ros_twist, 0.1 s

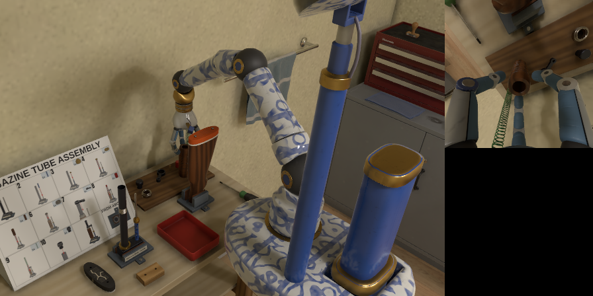R 596 -75 134, -7 0 -100, 84 54 -6, 52, tips 0 -34 146, 30 17 147, -29 17 146. Base. Camera -488 926 1095, 56 -62 -54, -71 -70 7

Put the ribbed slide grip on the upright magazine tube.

twist: {linear: {x: 0.009, y: 0.003, z: -0.038}, angular: {x: 0.00, y: 0.00, z: 0.00}}
gripper: {position: 0.052}
thumb: {thumb_x: 0.000, thumb_y: 0.000, thumb_z: 0.000}
index: {index_x: 0.000, index_y: 0.000, index_z: 0.000}
middle: {middle_x: 0.000, middle_y: 0.000, middle_z: 0.000}
cmd_vel: {linear: {x: 0.000, y: 0.000}, angular: {z: 0.00}}
